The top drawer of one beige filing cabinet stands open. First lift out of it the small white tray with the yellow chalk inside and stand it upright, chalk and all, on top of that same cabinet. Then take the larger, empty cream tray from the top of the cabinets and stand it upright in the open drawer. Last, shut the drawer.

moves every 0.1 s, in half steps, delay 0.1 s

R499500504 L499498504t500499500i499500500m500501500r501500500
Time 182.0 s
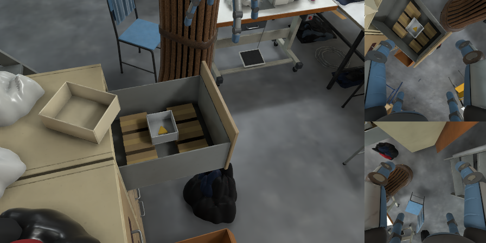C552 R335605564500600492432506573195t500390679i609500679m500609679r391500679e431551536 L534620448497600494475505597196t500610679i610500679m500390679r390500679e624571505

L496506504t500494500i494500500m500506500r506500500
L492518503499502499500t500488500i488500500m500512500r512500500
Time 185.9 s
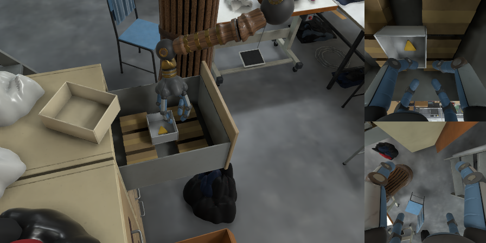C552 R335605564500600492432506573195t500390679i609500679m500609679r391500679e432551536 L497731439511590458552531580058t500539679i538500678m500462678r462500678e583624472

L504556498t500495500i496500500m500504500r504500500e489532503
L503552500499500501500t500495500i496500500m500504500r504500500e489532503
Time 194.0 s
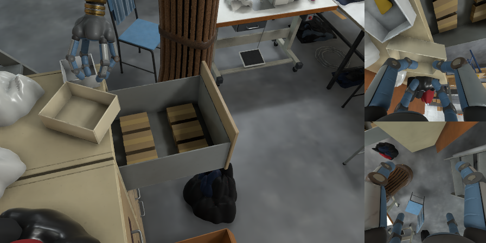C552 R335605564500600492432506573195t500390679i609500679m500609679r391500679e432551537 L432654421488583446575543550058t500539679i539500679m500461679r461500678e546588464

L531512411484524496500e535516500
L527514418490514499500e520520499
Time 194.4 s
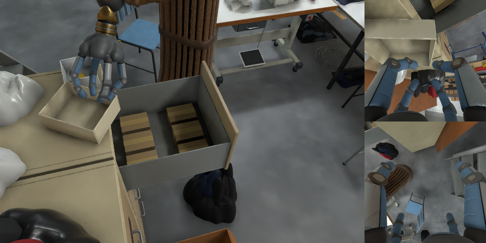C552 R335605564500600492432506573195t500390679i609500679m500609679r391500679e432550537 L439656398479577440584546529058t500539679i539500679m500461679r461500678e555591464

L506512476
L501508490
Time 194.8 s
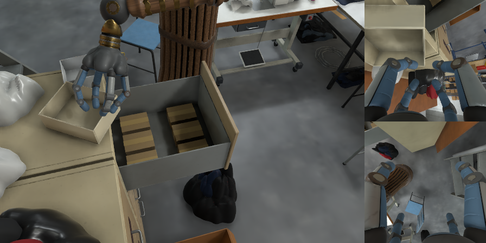C552 R335605564500600492432506573195t500390679i609500679m500609679r391500679e432550537 L441660390479576439584546528058t500539679i539500679m500461679r461500678e556593464

hold
L499498504
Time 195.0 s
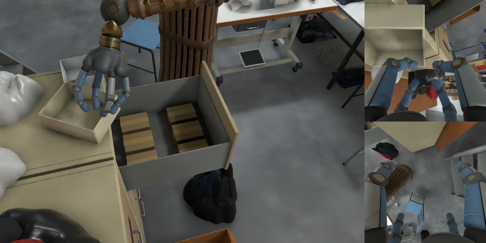C552 R335605564500600492432506573195t500390679i609500679m500609679r391500679e432550537 L441660390479576439584546528058t500539679i539500679m500461679r461500678e556594464

hold
L499500504t500497500i498500500m500502500r502500500
L496520502t500494500i496500500m500505500r504500500
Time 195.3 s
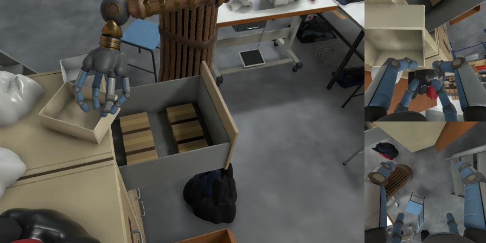C552 R335605564500600492432506573195t500390679i609500679m500609679r391500679e432550537 L441660390479576439584546528058t500539679i539500679m500461679r461500678e556594464

L492542500501502499500i496500500
L492550500t500494500i496500500m500505500r504500500e479528496
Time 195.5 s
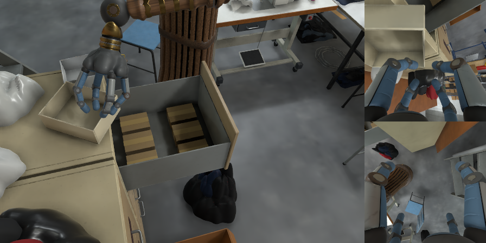C552 R335605564500600492432506573195t500390679i609500679m500609679r391500679e432550537 L441661390478576439584546528056t500538679i538500679m500462679r462500679e555595463

L493548499t500494500i496500500m500505500r504500500
L497540500t500494500i496500500m500505500r504500500
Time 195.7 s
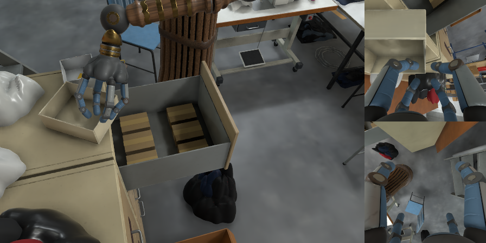C552 R335605564499600492432506573195t500390679i609500679m500609679r391500679e432550537 L440668389479577440585545528047t500533679i535500679m500466679r465500679e554598463

L499530501t500494500i496500500m500505500r504500500
L500518503t500494500i496500500m500505500r504500500
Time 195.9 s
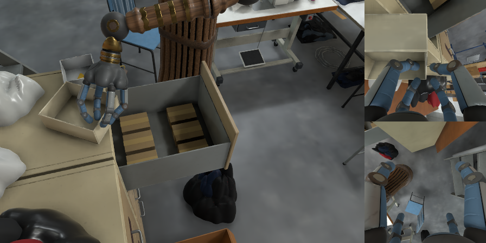C552 R335605564500600492432506573195t500390679i609500679m500609679r391500679e432550537 L439672389479577440585545527042t500530679i534500679m500468679r466500679e553601463

L500510503t500494500i496500500m500505500r504500500
Lt500494500i495500500m500505500r504500500
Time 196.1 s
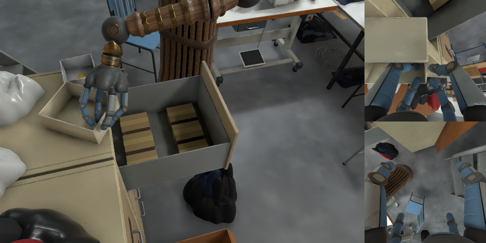C552 R335605564500600492432506573195t500390679i609500679m500609679r391500679e432550537 L439676389479577440585545527034t500525679i531500679m500472679r469500679e553603463

Lt500494500i495500500m500505500r505500500
Lt500494500i495500500m500505500r505500500
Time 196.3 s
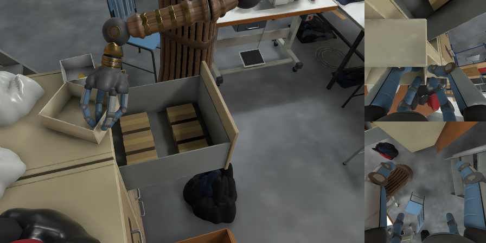C552 R335605564499600492432506573195t500390679i609500679m500609679r391500679e432550537 L439676389478577440585545527027t500521679i528500679m500475679r472500679e553603463

Lt500494500i495500500m500506500r505500500
Lt500494500i495500500m500506500r505500500
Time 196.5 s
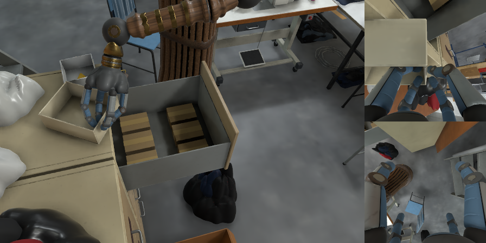C552 R335605564500600492432506573195t500390679i609500679m500609679r391500679e432550537 L439676389478577440585545527022t500519679i526500679m500477679r474500679e553603463

Lt500494499i495500500m500506500r505500500
Lt500493499i495500500m500506499r505500500
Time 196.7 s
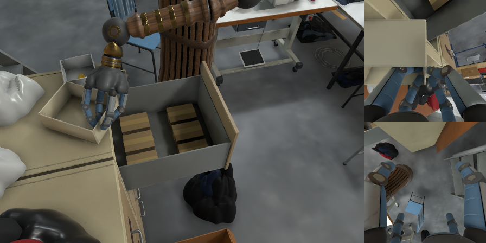C552 R335605564500600492432506573195t500390679i609500679m500609679r391500679e432550537 L439676389478577440585545527014t500514680i523500679m500481679r477500679e553603463

Lt500499499i495500500m500501499r505500500
Li495500500r505500500
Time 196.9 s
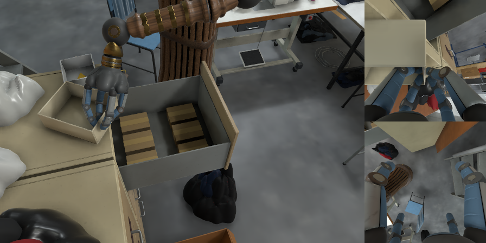C552 R335605564500600492432506573195t500390679i609500679m500609679r391500679e432550537 L439676389478577440585545527010t500512680i520500679m500483680r480500679e553603463

Li494500500r505500500
L502494504500502503500i500500499r506500499
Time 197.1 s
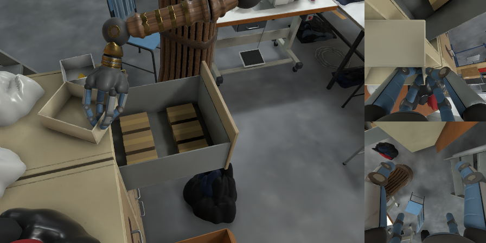C552 R335605564500600492432506573195t500390679i609500679m500609679r391500679e432550537 L439676389478577440585545527011t500512679i518500680m500482679r483500679e553603463

L502490504502504504500r506500500
L503482503502506507500r506500500
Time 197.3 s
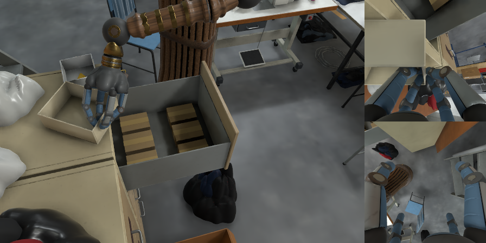C552 R335605564500600492432506573195t500390679i609500679m500609679r391500679e432550537 L439676389478577440585545527011t500513679i516499680m500483679r485500679e554604463

L502474504503508508500r503500500e516496501
L502466504503508508500t500488493i482501491m499517491r517500489e514488502
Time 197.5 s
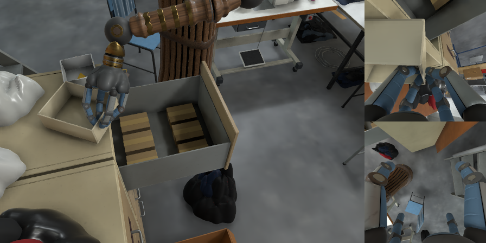C552 R335605564500600492432506573195t500390679i609500679m500609679r391500679e432550537 L439674388474577441584548526011t500513679i518499679m501482679r488500680e556604463

L502460504503506508500t500476484i466501477m499533477r532500474
L500466503502504507500t500469476i457501466m498543465r542500461
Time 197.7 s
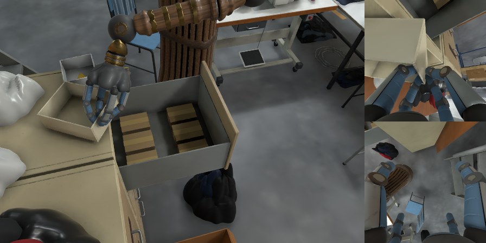C552 R335605564500600492432506573195t500390679i609500679m500609679r391500679e432550537 L439671389470576443583550524009t500512679i516499678m501483679r489500679e558602464

L500476503502504504500t500470477i460502467m496540467r541500463
Lt500471478i461501468m494538468r540501465
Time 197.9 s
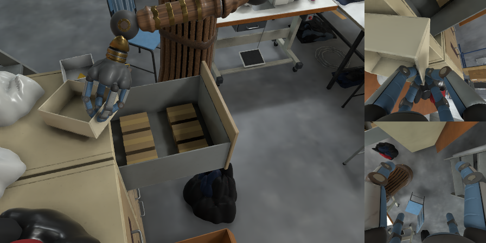C552 R335605564500600492432506573195t500390679i609500679m500609679r391500679e432550537 L440667389467576444582552523004t500510677i513499677m504487677r491499677e560601464

L499494504t500472479r539502465
Li461502468m493538469
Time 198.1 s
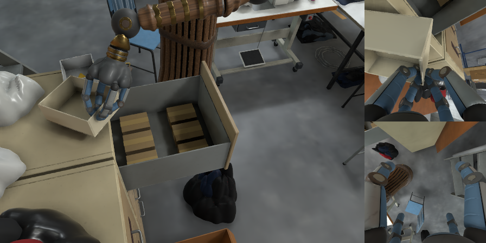C552 R335605564500600492432506573195t500390679i609500679m500609679r391500679e432550537 L440666388466576445582552522003t500510677i513499677m504487677r491499677e561600464

hold
hold
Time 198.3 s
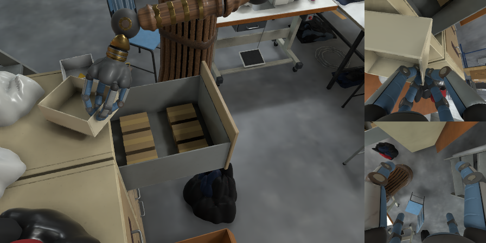C552 R335605564500600492432506573195t500390679i609500679m500609679r391500679e432550537 L439666388466576445582552522003t500510677i513499677m504487677r491499677e561600464

hold
Lm492538469
hold
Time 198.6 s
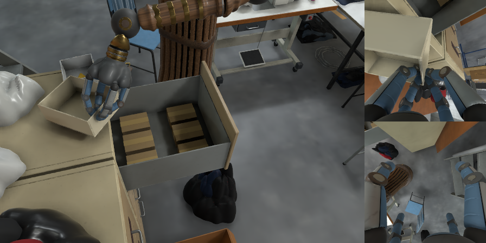C552 R335605564500600492432506573195t500390679i609500679m500609679r391500679e432550537 L439666388466576445582552522003t500510677i513499677m504487677r491499677e561600464

L500496506
Lm491538469r539503465
hold
L499496504
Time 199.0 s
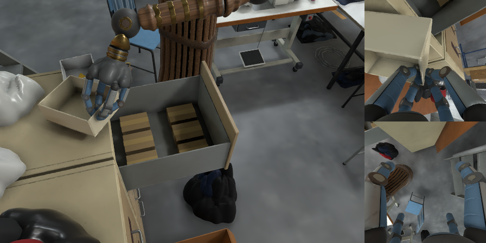C552 R335605564500600492432506573195t500390679i609500679m500609679r391500679e432550537 L440666389466576445582552522003t500510677i513499677m504487677r491499677e561600464

L506494503t500471478i462502469m490537469r540503465
L520488502501498501500
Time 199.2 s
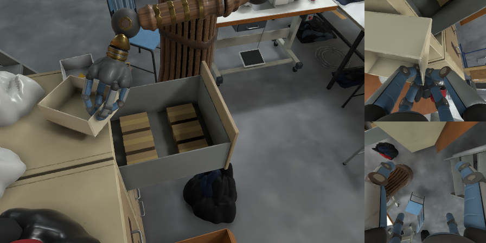C552 R335605564500600492432506573195t500390679i609500679m500609679r391500679e432550537 L440666389466576445582552522003t500510677i513499677m504487677r491499677e561600464

L542482499501496501500
L564476496500492500500e538486509
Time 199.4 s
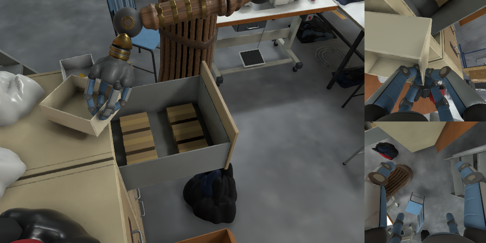C552 R335605564500600492432506573195t500390679i609500679m500609679r391500679e432550537 L443665388467576445582552523003t500510677i513499677m504487677r491499677e563600464

L582474497500490500500t501471478m489537469r539503465e547484511
L593474497500488500500e559486516
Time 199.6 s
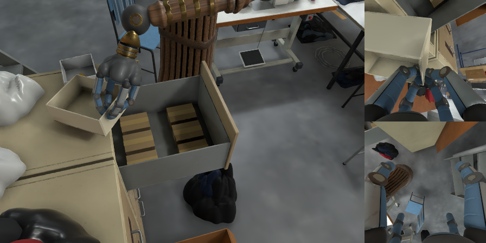C552 R335605564500600492432506573195t500390679i609500679m500609679r391500679e432550537 L451662387469576443581552526003t500510677i513499677m504487677r491499677e568598466

L599480499500484500500e563486520
L601486504500482500500e562494522
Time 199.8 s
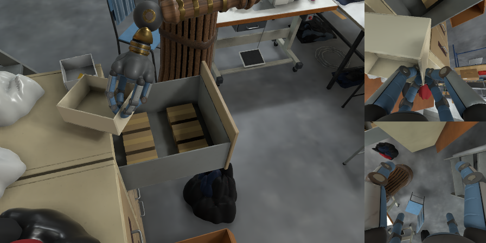C552 R335605564500600492432506573195t500390679i609500679m500609679r391500679e432550537 L462660386472576441580552530003t500510677i513499677m504487677r491499677e576596468

L598496512500482500500t501471478m488537470e560500523
L597508519501482499500e560500526
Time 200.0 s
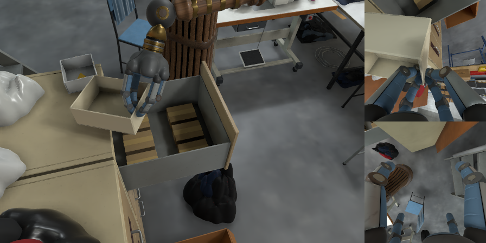C552 R335605564500600492432506573195t500390679i609500679m500609679r391500679e432550537 L473659387476576439578553535003t500510677i513499677m504487677r491499677e584595471

L590522529501480499500e552510524
L583536540500478500500e549520524
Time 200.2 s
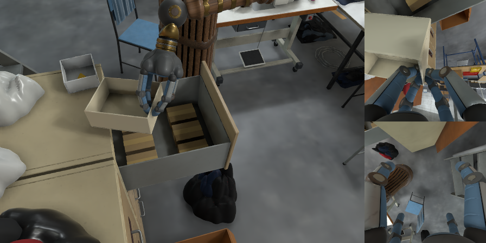C552 R335605564500600492432506573195t500390679i609500679m500609679r391500679e432550537 L484661389481576438575552540003t500510677i513499677m503487677r491499677e591595474

L570552549500478500500t501471477i463503470m487537470r539504465e539528520
L556564555501480499500
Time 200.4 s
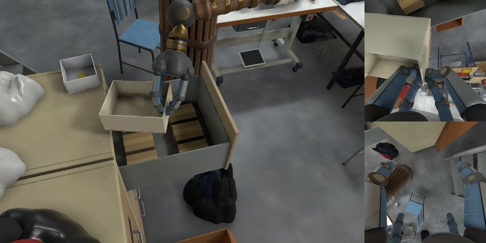C552 R335605564500600492432506573195t500390679i609500679m500609679r391500679e432550537 L493666393486576436572552546003t500510677i513499677m503487677r491499677e598596477

L540572559501480499500
L525576561500480500500
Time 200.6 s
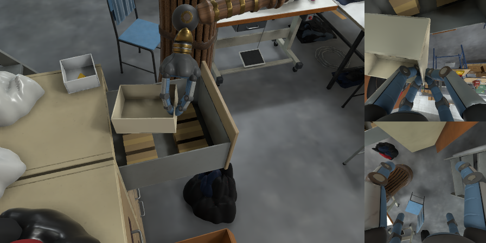C552 R335605564499600492432506573195t500390679i609500679m500609679r391500679e432551537 L499674399491576435568552552003t500510677i513499677m503487677r491500677e602600479

L518582563500480500500e491556497
L513584562501480499500t501471477m486536470
